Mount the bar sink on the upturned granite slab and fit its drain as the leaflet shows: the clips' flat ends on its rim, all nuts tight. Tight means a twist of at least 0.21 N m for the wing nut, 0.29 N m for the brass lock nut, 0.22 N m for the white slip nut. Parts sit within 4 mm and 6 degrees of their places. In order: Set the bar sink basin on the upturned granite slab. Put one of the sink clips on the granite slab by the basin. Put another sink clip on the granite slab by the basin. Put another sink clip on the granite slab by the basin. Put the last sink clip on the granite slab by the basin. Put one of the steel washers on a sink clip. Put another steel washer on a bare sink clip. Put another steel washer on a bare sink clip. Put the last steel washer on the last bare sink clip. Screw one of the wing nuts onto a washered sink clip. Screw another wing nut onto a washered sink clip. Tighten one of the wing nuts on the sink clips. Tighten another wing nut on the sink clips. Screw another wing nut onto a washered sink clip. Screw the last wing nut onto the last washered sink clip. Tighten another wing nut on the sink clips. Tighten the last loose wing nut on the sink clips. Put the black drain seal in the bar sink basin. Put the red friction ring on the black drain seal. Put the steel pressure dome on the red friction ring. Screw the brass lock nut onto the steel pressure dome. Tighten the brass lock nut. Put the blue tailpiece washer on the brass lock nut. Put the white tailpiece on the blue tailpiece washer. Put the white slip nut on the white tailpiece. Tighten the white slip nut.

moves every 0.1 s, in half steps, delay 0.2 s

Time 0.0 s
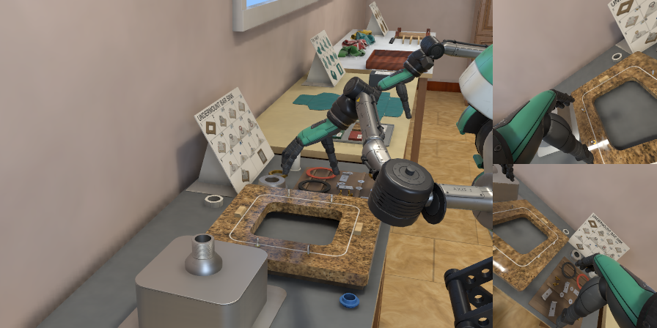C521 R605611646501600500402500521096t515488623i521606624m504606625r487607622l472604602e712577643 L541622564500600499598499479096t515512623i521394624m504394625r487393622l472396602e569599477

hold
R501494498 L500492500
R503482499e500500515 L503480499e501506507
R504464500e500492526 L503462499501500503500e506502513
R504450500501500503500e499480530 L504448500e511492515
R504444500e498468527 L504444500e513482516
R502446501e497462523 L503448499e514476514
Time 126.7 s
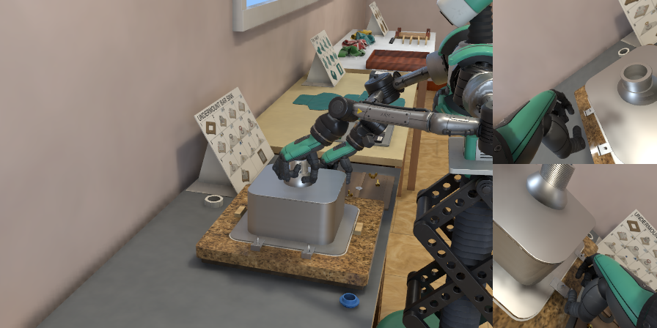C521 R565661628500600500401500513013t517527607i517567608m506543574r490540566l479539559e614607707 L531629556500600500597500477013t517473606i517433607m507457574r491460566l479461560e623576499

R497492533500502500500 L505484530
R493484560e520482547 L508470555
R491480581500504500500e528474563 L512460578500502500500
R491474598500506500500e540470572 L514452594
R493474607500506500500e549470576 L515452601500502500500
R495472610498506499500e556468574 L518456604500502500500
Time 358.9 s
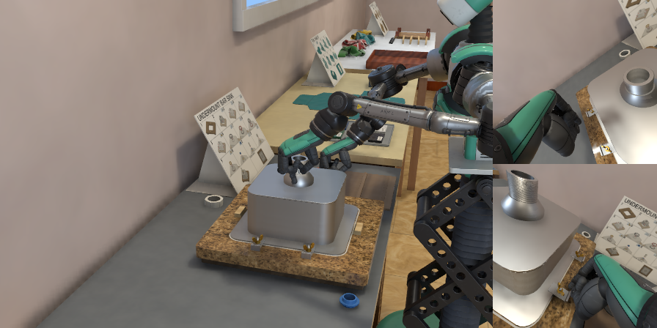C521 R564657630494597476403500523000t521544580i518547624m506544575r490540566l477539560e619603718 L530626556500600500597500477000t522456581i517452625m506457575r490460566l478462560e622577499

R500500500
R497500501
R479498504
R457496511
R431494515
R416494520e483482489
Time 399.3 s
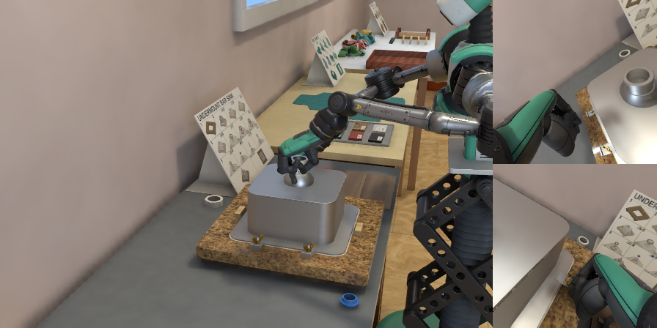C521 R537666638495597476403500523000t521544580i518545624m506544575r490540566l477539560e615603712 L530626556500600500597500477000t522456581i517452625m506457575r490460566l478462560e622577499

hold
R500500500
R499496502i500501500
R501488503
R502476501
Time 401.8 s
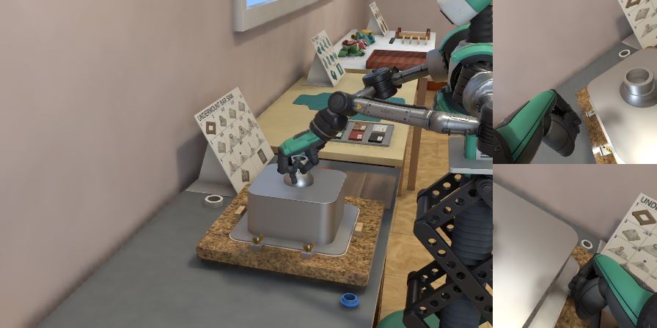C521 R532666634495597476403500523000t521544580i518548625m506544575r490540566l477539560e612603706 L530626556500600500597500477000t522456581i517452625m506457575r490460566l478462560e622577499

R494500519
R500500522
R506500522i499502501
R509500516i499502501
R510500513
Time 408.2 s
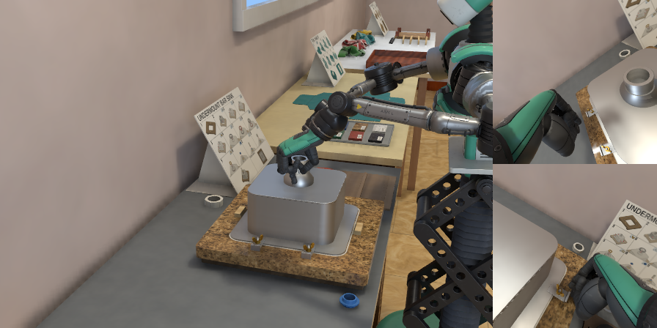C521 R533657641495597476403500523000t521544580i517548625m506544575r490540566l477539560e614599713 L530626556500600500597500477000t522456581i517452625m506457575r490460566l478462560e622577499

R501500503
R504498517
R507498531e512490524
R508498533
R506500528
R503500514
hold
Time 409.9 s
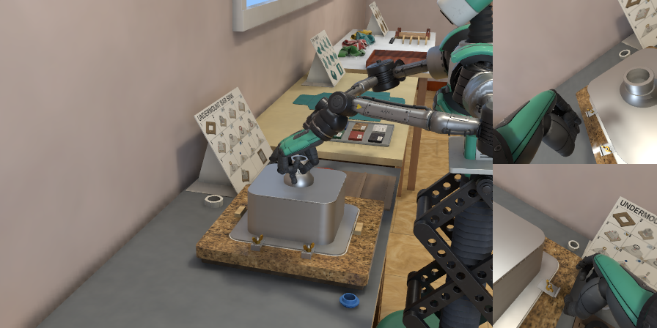C521 R534657647495597476403500523096t516492622i518617616m504602617r488583615l474561602e617598718 L530626556500600500597500477000t522456581i517452625m506457575r490460566l478462560e622577499

Rt501491492i501506495m500510495r500517493l500525484
Rt502497496r500510495l501508491
Rl500505494
R507502509502508501500t500507506i500493506m500494506r500496504l502495505
R521510523504518500500t500512509i500487510m500488510r500488510l502490510
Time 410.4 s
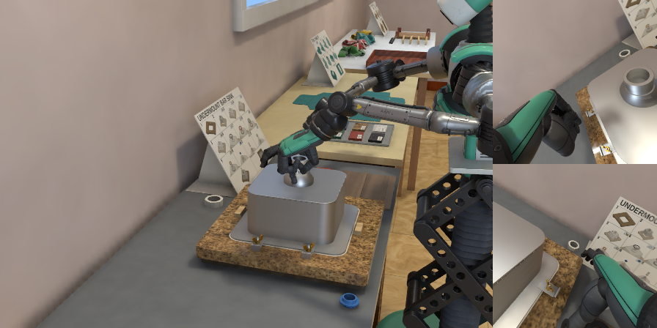C521 R534657647495597476403500523096t515464607i521630607m504630608r487630605l470622587e617598718 L530626556500600500597500477000t522456581i517452625m506457575r490460566l478462560e622577499

R537520543510530497500t500511509i500487510m500488510r500488509l502489510
R552530560514542493500t500508506i500488508m500488508r500489508l500495504
R560534571516552491500t500505503i500495503m500494503r500495503l500497502e514512512
R566538578518558488500t500503502i500496503m500496503r500496502e513512510
R562538577518556488500t500503502i500499501e513514505
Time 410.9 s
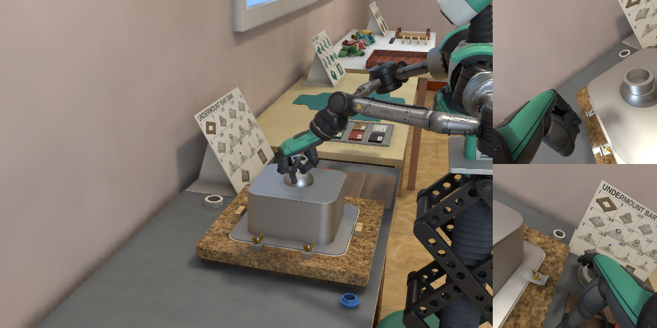C521 R544663659492599486413500549096t515478618i521613620m504614621r487614617l472610598e621601721 L530626556500600500597500477000t522456581i517452625m506457575r490460566l478462560e622577499

R554538569514550486500t500504502i500494503m500496502r500499501e513518501
R543534554511538489500t500496497i500499500m500499500e509516499
R530528538508528490500t500502501
R519520523505516493500t500501500
Rt501502501
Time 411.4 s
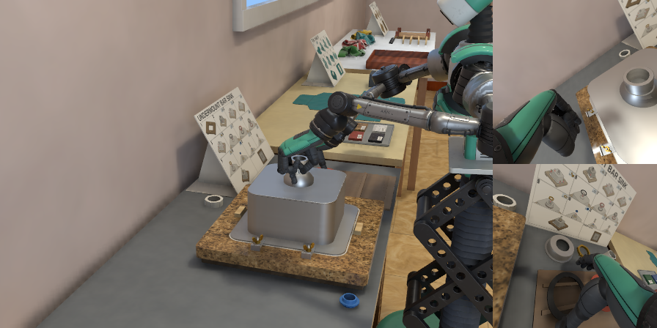C521 R556671675498600499438500578096t515479619i521611621m504612622r487613618l472610598e623604722 L530626556500600500597500477000t522456581i517452625m506457575r490460566l478462560e622577499

Rt500500499
Rt500499500
hold
R500502500
R501514498t500501500
R502528494
R502540494502500501500
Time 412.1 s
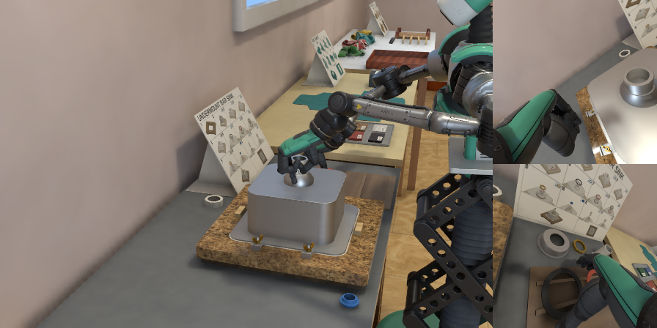C521 R557673676500600500440500580096t515481620i521611621m504612622r488613618l472610598e624605722 L530626556500600500597500477000t522456581i517452625m506457575r490460566l478462560e622577499

R501542498504500501500
R500534500
R500522500
hold
R502504501
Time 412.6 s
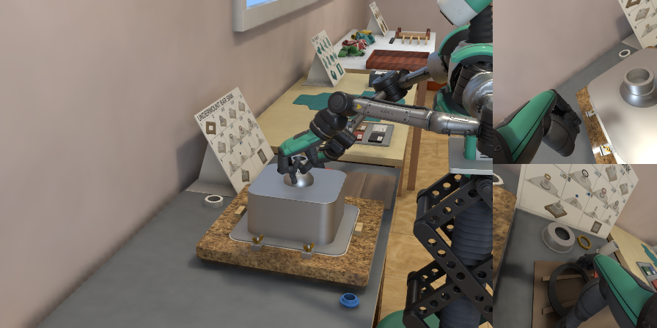C521 R557682675499600501440499580096t515482620i521611621m504612622r488613618l472610598e624609719 L530626556500600500597500477000t522456581i517452625m506457575r490460566l478462560e622577499

hold
hold
R499498502
R499496502t500502501i500498501m500497501r500497502l500497502
Rt500504503i500496503m500495503r500495503l500495504
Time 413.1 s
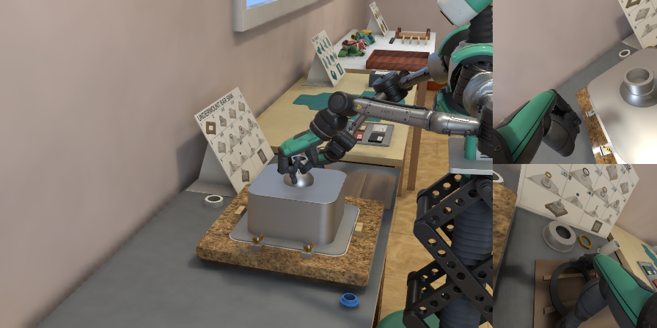C521 R557682675499600502440498580096t515482620i521611621m504613622r488613618l472610598e624609719 L530626556500600500597500477000t522456581i517452625m506457575r490460566l478462560e622577499

Rl500496503
Ri500499500m500499500r500497501
Rt500519504i500489503m500492501
Rt500512503i500493502m500494501r500494500l500497502
Rt500508502i500496501m500497501
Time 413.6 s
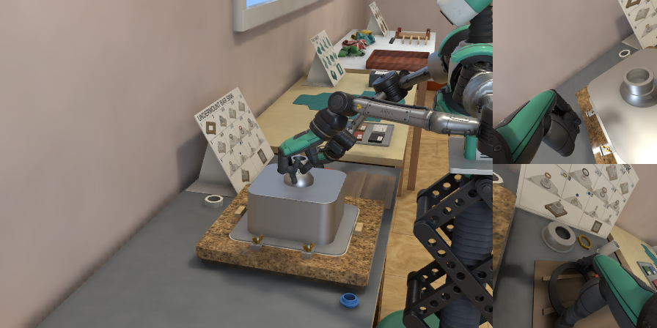C521 R557682675499600501440498580096t515487623i521607624m504608624r488607621l472604603e624609719 L530626556500600500597500477000t522456581i517452625m506457575r490460566l478462560e622577499

R502500501m500501501
Rt500507502
R502498501t500505502i500497501
R500498500t500504502i500498501m500501500
R500496500t501504501i500499500
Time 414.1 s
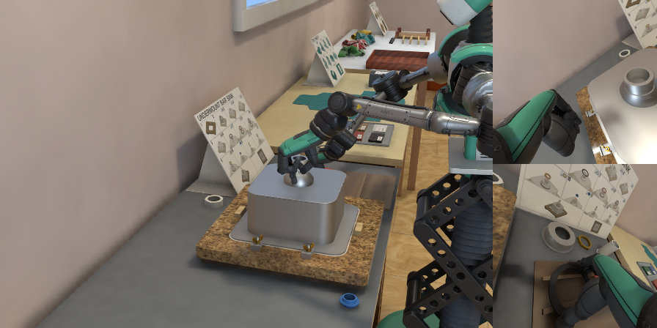C521 R557681675499600501440498580096t515486622i521606624m504606625r488603621l472601604e624609719 L530626556500600500597500477000t522456581i517452625m506457575r490460566l478462560e622577499

R500494500t501504501
R500492500i499500500
R500490500t500504502e497490503
R501486498i500501500
R501480498
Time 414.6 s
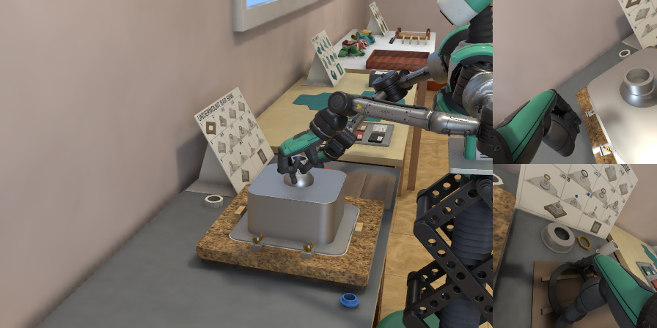C521 R557680675499600501440499580096t516486622i521607624m504606625r488602621l472601604e624608719 L530626556500600500597500477000t522456581i517452625m506457575r490460566l478462560e622577499

R500474500t500501501m500501500
R500468500
R500470500
R502478501
R500488500
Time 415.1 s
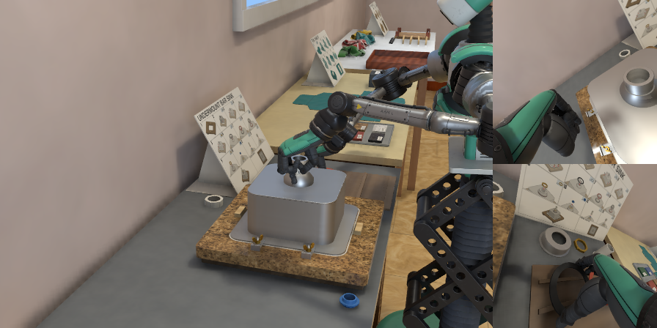C521 R557674675499600501440499580096t515486622i521608623m504607625r488602621l472601604e623606721 L530626556500600500597500477000t522456581i517452625m506457575r490460566l478462560e622577499

hold
hold
hold
R502478501
R502454501
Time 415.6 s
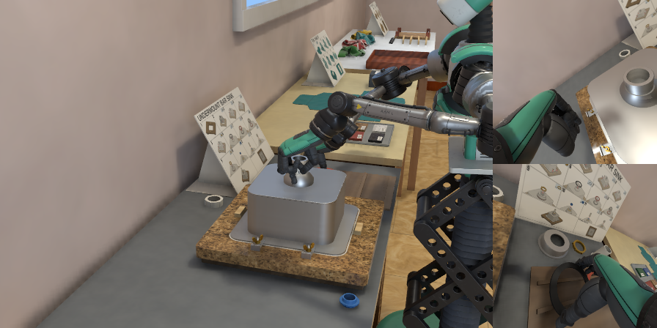C521 R557672675499600501440499580096t515486622i521608623m504607625r488602621l472601604e623605721 L530626556500600500597500477000t522456581i517452625m506457575r490460566l478462560e622577499

R499428502e494470515
R500414500e491462516
R500400500e492458514
R500392500e493458512
R500390500498500499500e492458510
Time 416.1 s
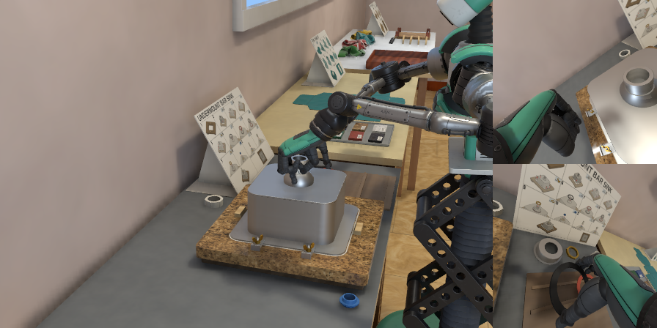C521 R557655675499600501440498580096t515486622i521608623m504607625r488602621l472601604e622598724 L530626556500600500597500477000t522456581i517452625m506457575r490460566l478462560e622577499

R503392499e490456509
R502392501e486434507
R500394500e486410507
R500402500e491402507
R500414500e495410502
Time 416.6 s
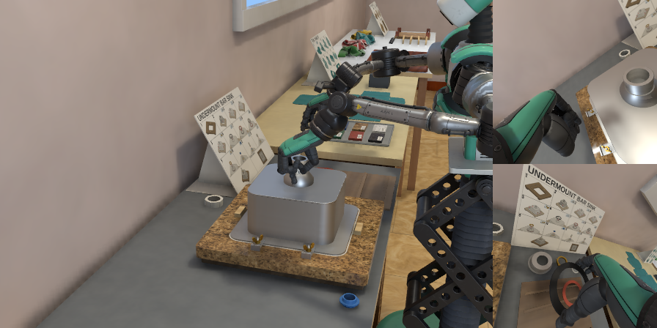C521 R557628676499600500440499580096t515486622i521608623m504607625r488602621l472601604e620583727 L530626556500600500597500477000t522456581i517452625m506457575r490460566l478462560e622577499

R502436501e501428503
R500454500e500444496
R500476500e500468496
R500492500502500501500
Ri500498501
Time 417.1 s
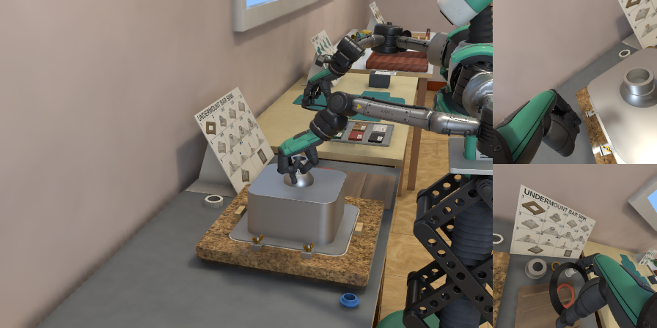C521 R557613675499600501440499580096t515486622i521608623m504607625r488602621l472601604e619567727 L530626556500600500597500477000t522456581i517452625m506457575r490460566l478462560e622577499

hold
Rt500501500
B500502500
B500508500
B500517500
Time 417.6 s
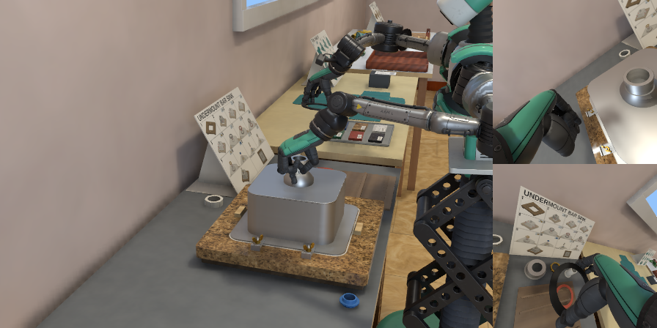C521 R557613675499600501440498580096t515486622i521607624m504607625r488602621l472601604e619567727 L530626556500600500597500477000t522456581i517452625m506457575r490460566l478462560e622577499

B500526501
R497498492 B500534501
B500542502
B500549501
B500553502
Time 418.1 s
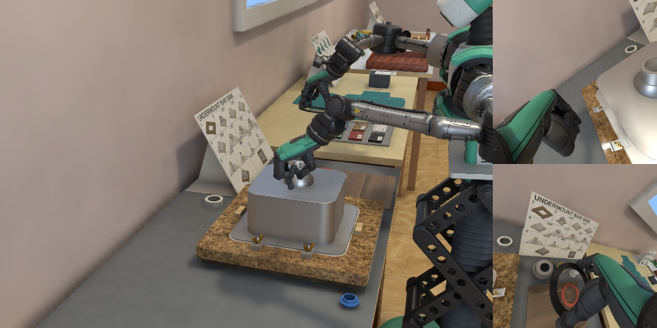C521 R553613662499600501440498580096t515486622i521607624m504607625r488602621l472601604e615567714 L526625543500600500597500477000t522456581i517452625m506457575r490460566l478462560e618577486

B500556502
B499559502
B499560501
B500558502
B500554502
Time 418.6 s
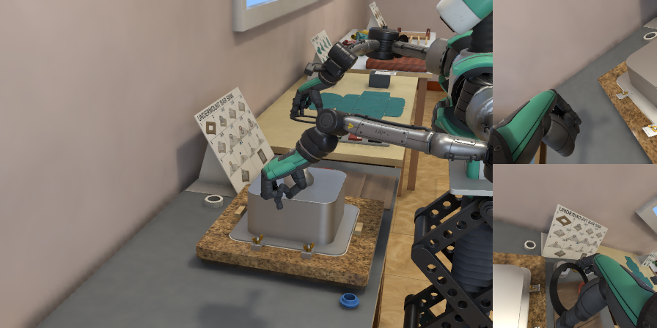C521 R544613635499600501439498580096t515486622i521607624m504607625r488602621l472601604e606567687 L518626515500600500597500477000t522456581i517452625m506457575r490460566l478462560e611577459

B500550502
B500545501
B500538501
B500529501
B500520501
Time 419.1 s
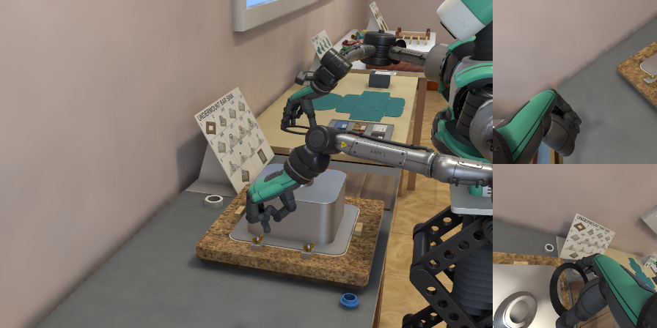C521 R536613611499600501439498579096t515486622i521607624m504607625r488602621l472601604e598567663 L511626491500600500598500478000t522456581i517452625m506457575r490460566l478462560e604577436

B500511500
hold
hold
hold
hold
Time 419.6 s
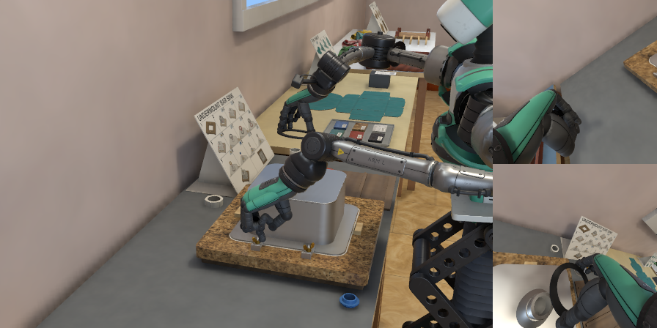C521 R535613606499600501439498579096t515486622i521607624m504607625r488602621l472601604e596567658 L509626486500600500598500478000t522456581i517452625m506457575r490460566l478462560e602577431

Rt500502501
hold
hold
hold
R501504492501490498500e502488501
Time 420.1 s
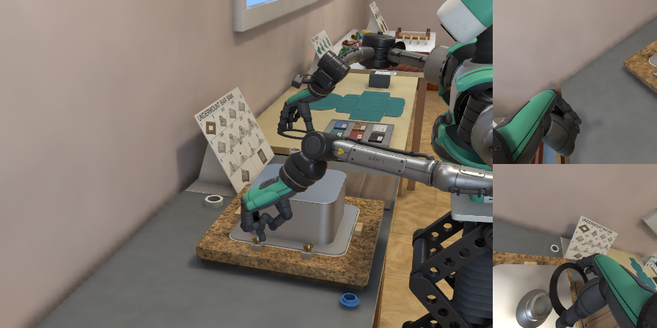C521 R535613606499600501439498579096t515486622i521607624m504607625r488602621l472601604e596567658 L509626486500600500598500478000t522456581i517452625m506457575r490460566l478462560e602577431

R502512479501480498500e500480496
R505518467501468496500e501484498
R505524461503462497500e497500497
R505526461504460495500e495508496
R505528465503462497500e498508499
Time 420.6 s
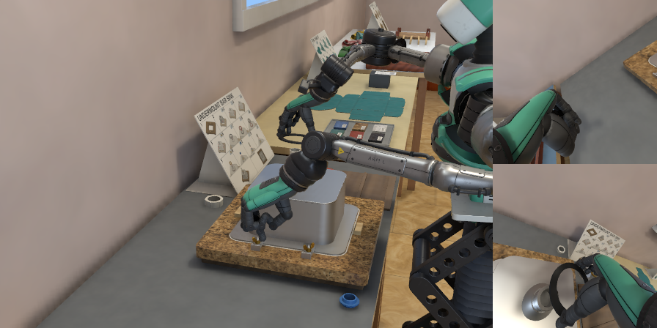C521 R535616601501600503425499566096t515486622i521607624m504607625r488602621l472601604e596564658 L509626486500600500598500478000t522456581i517452625m506457575r490460566l478462560e602577431

R504524474503470499500
R504518480503480499500
hold
R501502496
R500500500
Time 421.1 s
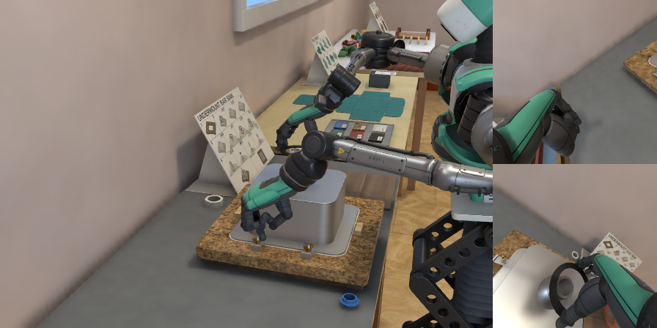C521 R536622594502600506412499547096t515486622i521607624m504607625r488602621l472601604e595566657 L509626486500600500598500478000t522456581i517452625m506457575r490460566l478462560e602577431

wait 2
R499516497497498501500
R496532494
R494544493
R494542493497500501500
R496540494
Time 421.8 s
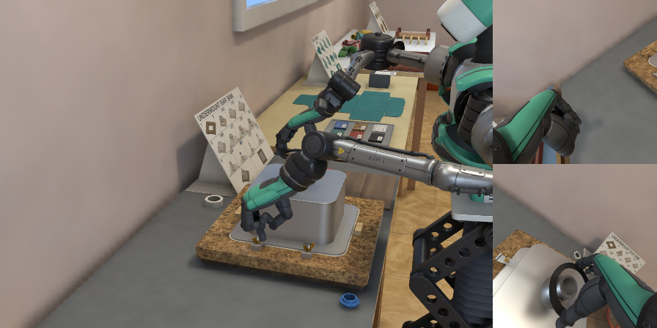C521 R536626594501600505412499547096t515486622i521607624m504607625r488602621l472601604e594569657 L509626486500600500598500478000t522456581i517452625m506457575r490460566l478462560e602577431

R499536497
R500530500e497508497
R502528501
R500522500
R500520500
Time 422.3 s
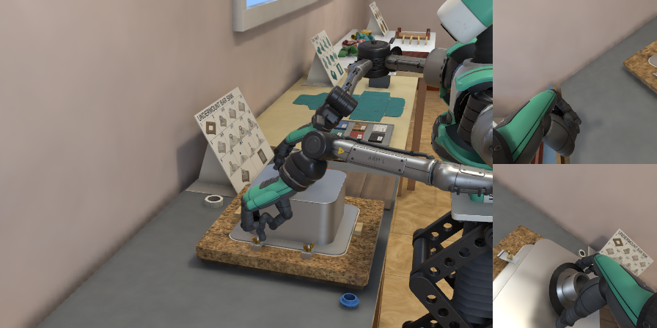C521 R535635593501600503412499547096t515486622i521607624m504607625r488602621l472601604e593572656 L509626486500600500598500478000t522456581i517452625m506457575r490460566l478462560e602577431

R500514500
R500510500
Rt500501500i500499500
Rt500499500i500501500r500501500
Rt500499499i500502499m500502499r500502500l500501499
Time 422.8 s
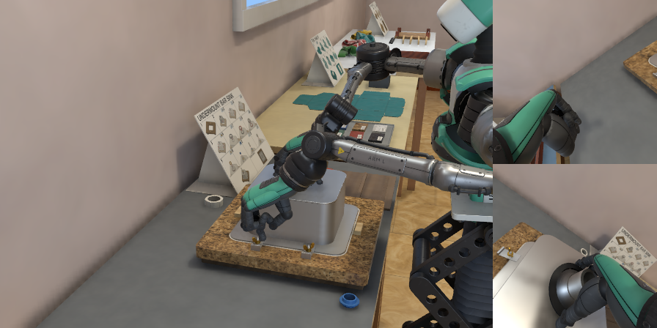C521 R535639593501600503412499547096t515486622i521607624m504607625r488602621l472601604e593574656 L509626486500600500598500478000t522456581i517452625m506457575r490460566l478462560e602577431

Rt500499499i500505498m500503499r500503500l500502499
Rt500497498i500505497m500503498r500503500l500503498
Rt500495498i500507496m500504498r500505499l499506496
Rt500497499m500503498r500508497l500506496
hold
